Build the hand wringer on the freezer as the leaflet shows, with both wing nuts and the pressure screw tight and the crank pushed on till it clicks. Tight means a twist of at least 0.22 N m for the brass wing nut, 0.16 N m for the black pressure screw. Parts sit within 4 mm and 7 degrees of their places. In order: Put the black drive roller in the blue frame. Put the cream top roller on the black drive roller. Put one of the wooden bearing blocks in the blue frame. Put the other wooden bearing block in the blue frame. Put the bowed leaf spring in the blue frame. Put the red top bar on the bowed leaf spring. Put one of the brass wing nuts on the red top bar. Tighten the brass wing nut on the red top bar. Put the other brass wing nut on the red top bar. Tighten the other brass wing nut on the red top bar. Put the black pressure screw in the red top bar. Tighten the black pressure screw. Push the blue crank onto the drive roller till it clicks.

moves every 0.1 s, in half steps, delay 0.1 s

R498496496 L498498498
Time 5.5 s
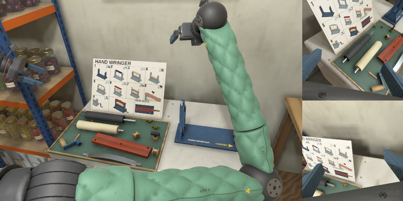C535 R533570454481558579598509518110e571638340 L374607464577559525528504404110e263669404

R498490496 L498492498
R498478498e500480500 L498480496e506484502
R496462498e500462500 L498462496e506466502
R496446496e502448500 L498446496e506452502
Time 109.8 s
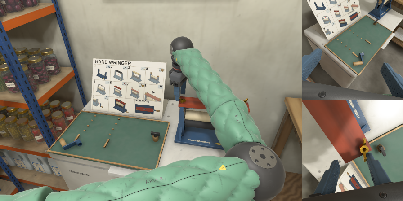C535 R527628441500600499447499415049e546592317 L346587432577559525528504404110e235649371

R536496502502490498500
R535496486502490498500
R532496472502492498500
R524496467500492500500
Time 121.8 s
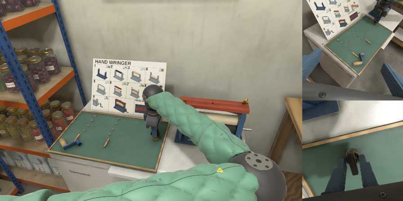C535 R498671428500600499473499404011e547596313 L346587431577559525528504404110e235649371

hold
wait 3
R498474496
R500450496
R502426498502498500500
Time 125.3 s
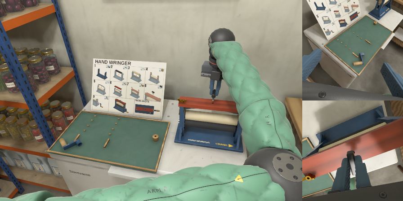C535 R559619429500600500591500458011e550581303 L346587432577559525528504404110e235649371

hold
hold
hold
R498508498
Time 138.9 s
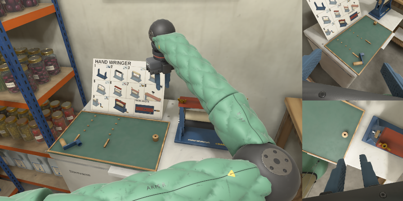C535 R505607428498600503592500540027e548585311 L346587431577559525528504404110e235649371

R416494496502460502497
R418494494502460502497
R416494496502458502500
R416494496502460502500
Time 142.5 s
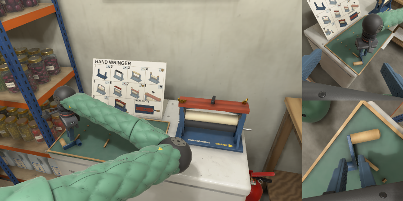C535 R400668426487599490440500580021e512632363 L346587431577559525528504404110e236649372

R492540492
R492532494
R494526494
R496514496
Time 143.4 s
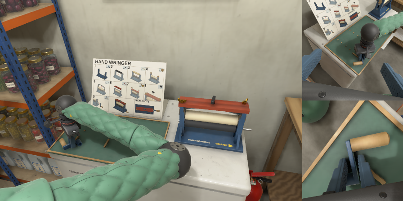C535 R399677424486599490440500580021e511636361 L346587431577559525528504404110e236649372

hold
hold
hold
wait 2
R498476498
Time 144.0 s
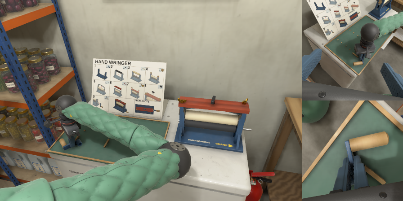C535 R399677424486599490440500580007e511636361 L346587431577559525528504404110e236649372

R504452498500502500500
R530440494500510502500
R561444485500522504500
R589460481500530506500
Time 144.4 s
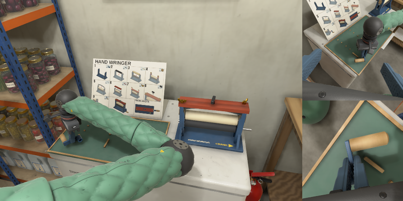C535 R405668423484598491447499585007e517630357 L346587432577559525528504404110e236649372

R603474477500536506500
R609482478498538506500
R609484478498540506500
R607482480500538506500
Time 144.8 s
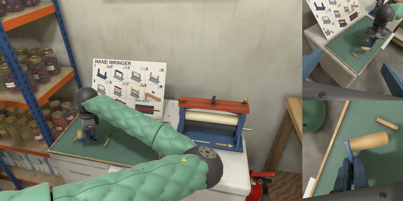C535 R427664419478597495471498596007e533619338 L346587431576559525528504404110e236649372

R609482480500538506500
R607482480500538506500
R611482478498540506500
R611482478500540506500
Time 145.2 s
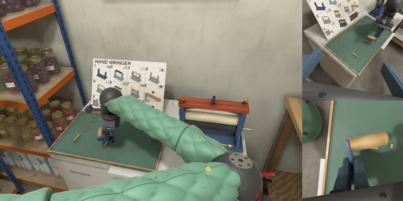C535 R450661415473596501498498600007e545601317 L346587431577559525528504404110e236649371

R611482480500538506500
R611482480500538506500
R611482480500538506500
R611482480502540506500
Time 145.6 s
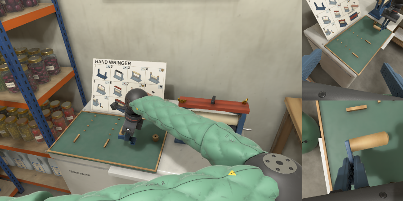C535 R473658411470595509526499597007e550579298 L346587431577559525528504404110e235649371

R607482480504538506500e501420436
R609480482504538506500
R613480480506538506500
R611482480506538506500
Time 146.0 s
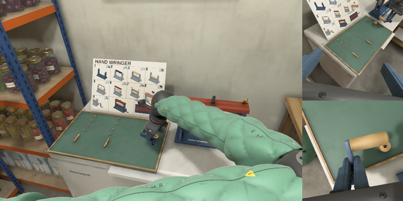C535 R493656408469594518548499588007e550564287 L346587431577559525528504404110e235649371

R613480480508538506500
R607482482508536506500
R611482482510538507500
R611482482514538507500
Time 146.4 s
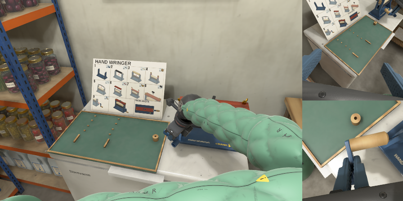C535 R519652404472590532573498569007e547548272 L346587431577559525528504404110e235649371

R607480484516536507500
R605480483518536505500e494496462
R603482483518534505500
R601482485520532505500
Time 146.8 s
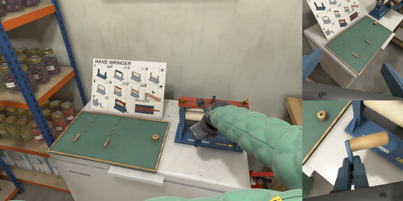C535 R542649401478584549588495548007e545544261 L346587431577559525528504404110e235649371

R603480485522534505500
R601480485522534503500
R601478483522532503500
R597480483522532503500
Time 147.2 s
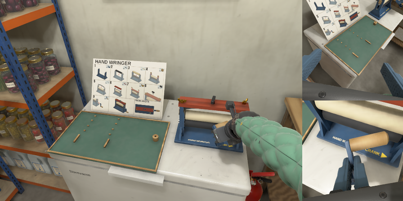C535 R563646398489575565597493525007e543546252 L346587431577559525528504404110e235649371

R599480483524532503500
R601480483524534503500
R601478483524534503500
R601480485522532503500
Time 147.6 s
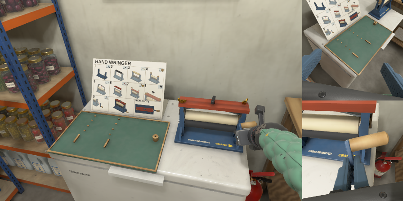C535 R584643395504563577600494500007e543552245 L346587431577559525528504404110e235649371

R605482489522532503500
R602494507522532503500
R597506529520530503500
R573526560514520501500
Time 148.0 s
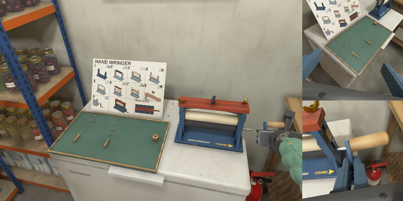C535 R603642395518553583598498480007e544559243 L346587431577559525528504404110e235649371

R548540583508512500500
R527546594
R513542587
R499528566
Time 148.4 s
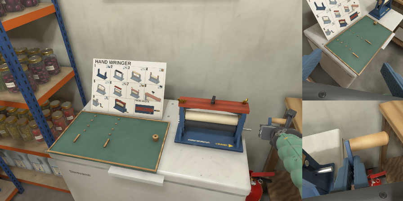C535 R614652414524549584596500473007e550573263 L347587432576559525528504404110e235649371

R488514539
R487504517
hold
hold
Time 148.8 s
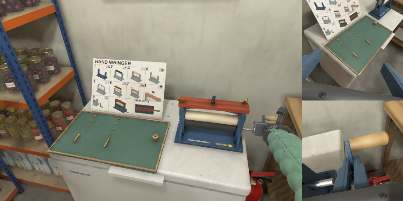C535 R613655419524549584596499473007e551574268 L346587431577559525528504404110e235649371

hold
hold
hold
R484492503502500500500
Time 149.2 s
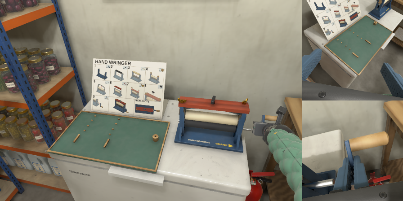C535 R613655420524549584596499473007e551574269 L346587431576559525528504404110e235649371

R470492506
R466492506
R470496504
R472494505
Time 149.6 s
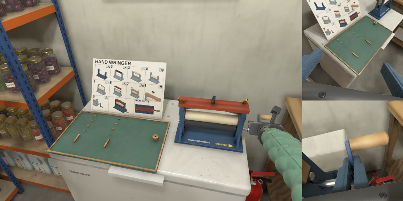C535 R607655421524548584596500473007e551570270 L346587431577559525528504404110e235649371

R470494506502498502500
R472494505
R476494505
R478496503
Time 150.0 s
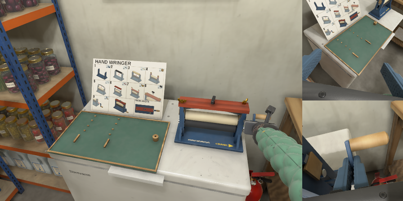C535 R604654422524548584596500473007e550569270 L347587431576559525528504404110e235649371

R480496503
R494496498
R504496496
R508496494
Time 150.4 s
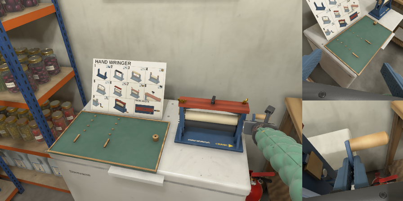C535 R603654422524548584596500473007e550568270 L346587431577559525528504404110e235649371

R506494496500500500500
hold
hold
R500494500
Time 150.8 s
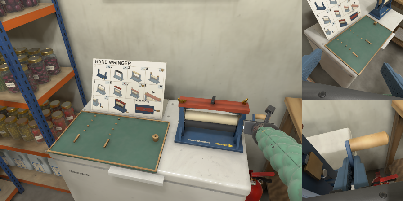C535 R603655422523549584596500474007e550569270 L346587431576559525528504404110e235649371

R498494500502500500513
R496494500
hold
hold
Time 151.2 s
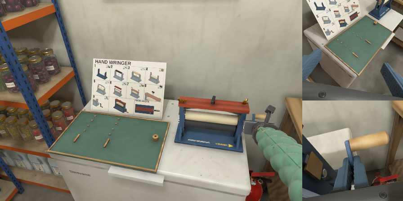C535 R604655422523549584596501474020e551569270 L347587431576559525528504404110e235649371

R496494496
R493486484
R490478467500500498506
R487466449
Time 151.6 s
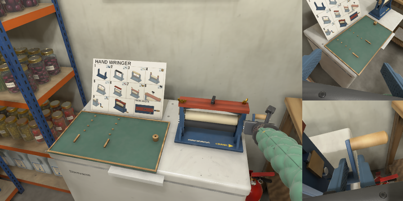C535 R603653419523548584596500473026e550567267 L346587432577559525528504404110e235649371

R483460439500500500510
R481450433
R480444431500500500516
R481442437
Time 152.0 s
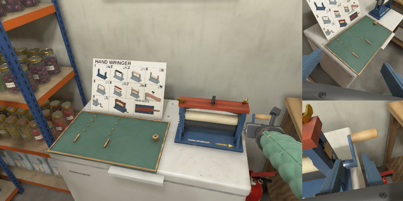C535 R599644407524548584596500473052e547558255 L346587431577559525528504404110e235649371

R483448445500500500508
R488458459
R492468470
R495482484
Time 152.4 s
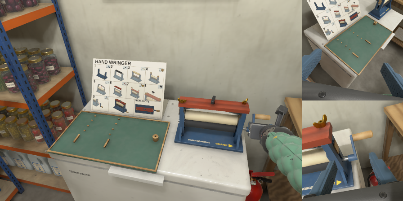C535 R597635398524548584596500473060e543550246 L346587431577559525528504404110e235649371

hold
R498496498
hold
hold
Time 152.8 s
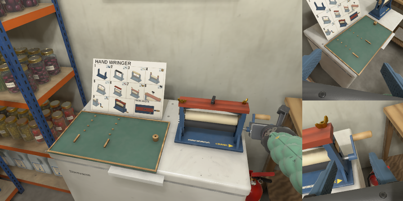C535 R597635397524548584596500473060e543550245 L346587432576559525528504404110e235649371

hold
hold
hold
hold
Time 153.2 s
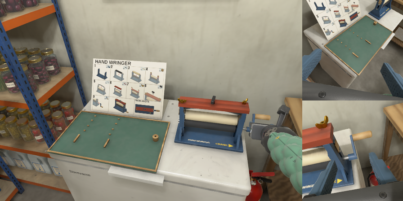C535 R596635397524548584596500473060e543550245 L346587431577559525528504404110e235649371

hold
hold
hold
hold
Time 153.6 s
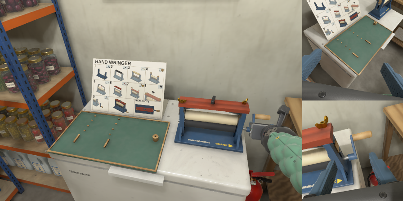C535 R596635397524548584596500473060e543550245 L346587431577559525528504404110e235649371

done
